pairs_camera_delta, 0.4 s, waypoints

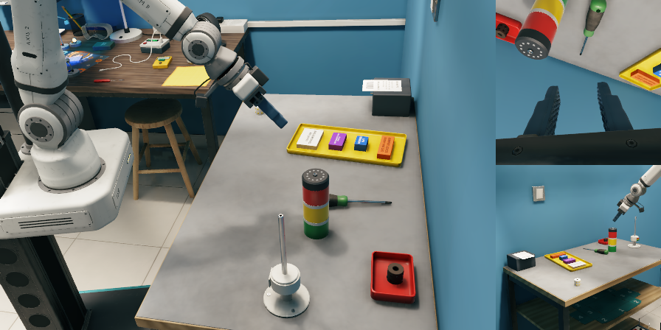R 65 -99 1019, 70 64 32, -13 -33 94, 39. Camera 748, -9 -82 -57

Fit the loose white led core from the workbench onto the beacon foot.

position x=-81 y=-68 z=+111 rotation rx=-9.9 ry=-20.6 rz=-12.9
